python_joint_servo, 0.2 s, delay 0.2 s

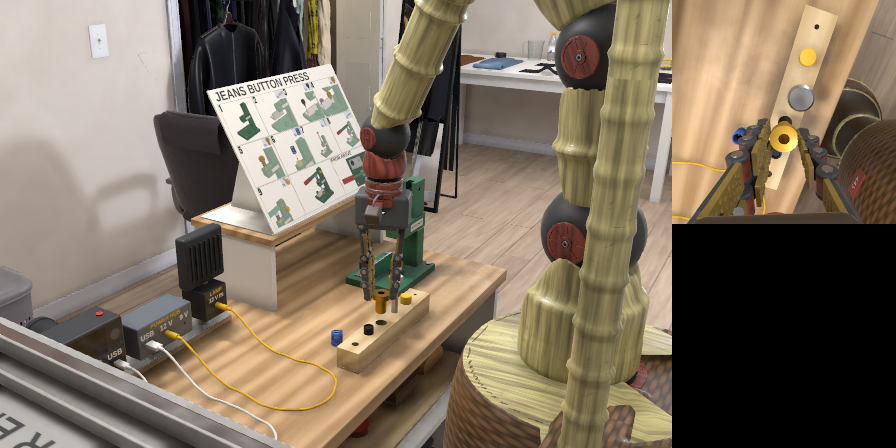R joints 16 4 24 125 0 28 53, 405 -106 113, 0 0 -100, -93 -36 0, 29. Torso joints 253. Base. Camera -166 879 668, 52 -77 -36, -83 -56 0
arm.servo_j([0.277, 0.063, 0.417, 2.173, -0.005, 0.480, 0.933])
arm.gripper.move(0.029)
torso.move(0.253)
base.move(0.000, 0.000, 0.000)

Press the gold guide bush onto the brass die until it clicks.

arm.servo_j([0.325, 0.077, 0.335, 2.065, -0.003, 0.662, 0.885])
arm.gripper.move(0.019)
